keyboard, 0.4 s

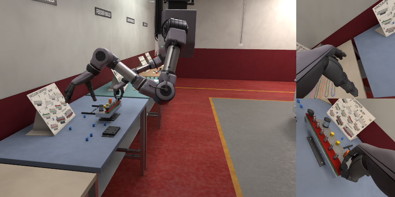R -240 494 1988, 1 100 0, -94 1 -34, 8, tips 13 31 124, 22 64 125, 5 44 67, -11 40 59, -27 38 54. L -303 279 1100, 0 100 0, 100 0 9, 96, tips 15 12 123, 26 -105 124, 5 -106 125, -16 -106 122, -40 -102 103. Base. Camera 615, 0 24 97, 100 -1 0

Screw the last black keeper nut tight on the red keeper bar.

R> d2 e36 x8 thumb 1 -1 0 middle 0 0 -2 ring 0 1 -1 little 0 1 -2
